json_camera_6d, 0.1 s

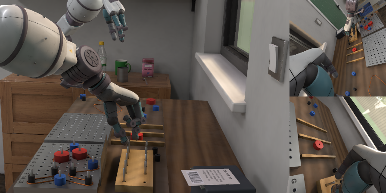R -42 111 1094, 23 97 9, 74 -23 64, 6, tips 21 39 153, 24 77 155, 8 54 93. L -107 -238 1539, 16 94 31, -45 -21 87, 33, tips 21 -21 153, 22 -95 155, 8 -54 93. Camera 463, 4 -97 -25
{"right": {"position": [-0.042, 0.111, 1.094], "rotation": [-0.638, 0.080, 0.766, 0.736, -0.230, 0.637], "gripper": 0.006, "thumb": [0.021, 0.039, 0.153], "index": [0.024, 0.077, 0.155], "middle": [0.008, 0.054, 0.093]}, "left": {"position": [-0.107, -0.238, 1.539], "rotation": [-0.879, 0.275, -0.389, -0.450, -0.208, 0.869], "gripper": 0.033, "thumb": [0.021, -0.021, 0.153], "index": [0.022, -0.095, 0.155], "middle": [0.008, -0.054, 0.093]}}

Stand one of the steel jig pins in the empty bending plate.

{"right": {"position": [-0.043, 0.122, 1.098], "rotation": [-0.638, 0.080, 0.766, 0.736, -0.231, 0.637], "gripper": 0.005, "thumb": [0.021, 0.041, 0.153], "index": [0.024, 0.076, 0.155], "middle": [0.008, 0.054, 0.093]}, "left": {"position": [-0.107, -0.238, 1.539], "rotation": [-0.879, 0.275, -0.389, -0.450, -0.208, 0.869], "gripper": 0.033, "thumb": [0.021, -0.021, 0.154], "index": [0.022, -0.095, 0.155], "middle": [0.008, -0.054, 0.093]}}
